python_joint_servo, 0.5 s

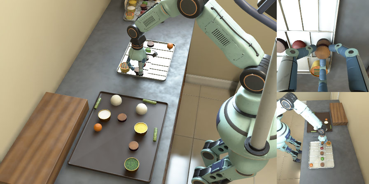R joints 9 42 88 1 43 -81, 542 -91 35, 0 0 -100, 33 95 0, 36, tips 0 -27 146, 23 12 146, -22 13 146. Torso joints 291. Base. Camera 55 933 1067, 29 -62 -73, -91 -42 -1
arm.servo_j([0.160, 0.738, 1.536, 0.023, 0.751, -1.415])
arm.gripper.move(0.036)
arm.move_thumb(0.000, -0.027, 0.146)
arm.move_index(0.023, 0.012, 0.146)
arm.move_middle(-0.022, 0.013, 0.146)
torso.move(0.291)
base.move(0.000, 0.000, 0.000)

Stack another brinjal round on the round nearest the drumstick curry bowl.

arm.servo_j([0.139, 0.685, 1.561, 0.018, 0.779, -1.390])
arm.gripper.move(0.046)
arm.move_thumb(0.000, -0.033, 0.146)
arm.move_index(0.028, 0.015, 0.147)
arm.move_middle(-0.027, 0.016, 0.147)
